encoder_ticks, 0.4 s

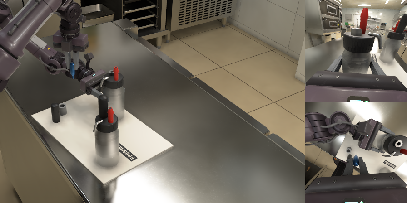R joints 128 2 -126 94 -53 35 -33, 470 17 1087, 0 0 -100, 57 -82 0, 16. L joints 73 23 -123 68 32 30 -96, 573 -85 977, 17 -97 -14, -98 -18 0, 76. Torso joints 810. Base. Camera -250 -1201 1890, 56 61 -56, 76 -65 4
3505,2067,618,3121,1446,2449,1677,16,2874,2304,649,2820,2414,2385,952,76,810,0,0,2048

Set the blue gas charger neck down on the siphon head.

3551,2090,542,2997,1412,2570,1358,0,2874,2304,648,2820,2414,2385,951,67,810,0,0,2048
